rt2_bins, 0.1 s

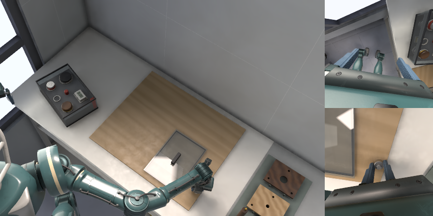R -127 -735 829, 0 0 -100, -54 -84 0, 25. L 463 -41 1028, 0 0 -100, 0 -100 0, 110. Base. Camera -525 -370 2386, 46 -21 -86, -36 -93 3

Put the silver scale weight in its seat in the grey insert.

0 128 128 135 128 128 128 205 128 128 128 128 128 128 0 128 128 128
